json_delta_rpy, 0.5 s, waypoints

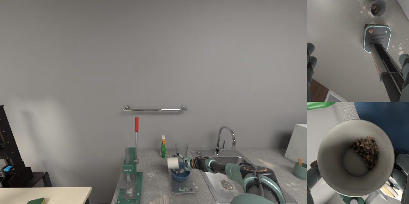R 471 -666 148, 87 12 -48, -48 44 -76, 74, tips 0 -48 145, 12 44 146, -12 42 146. L 314 325 481, 0 0 -100, 0 -100 0, 126, tips 0 75 145, 12 -74 147, -12 -74 147. Head -46 14. Camera 117 -68 804, 68 -70 -24, -72 -70 0

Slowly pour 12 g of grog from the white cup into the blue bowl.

{"right": {"position": {"x": -4.0, "y": -2.6, "z": 4.3}, "rotation": {"roll": 4.6, "pitch": -6.0, "yaw": -0.3}, "grip": 0.47, "thumb": {"thumb_x": 0.0, "thumb_y": 10.9, "thumb_z": -0.6}, "index": {"index_x": 0.0, "index_y": -8.4, "index_z": -0.4}, "middle": {"middle_x": 0.0, "middle_y": -7.5, "middle_z": -0.4}}, "left": {"position": {"x": -0.2, "y": -0.1, "z": 0.1}, "rotation": {"roll": -0.1, "pitch": -0.1, "yaw": 0.0}}}
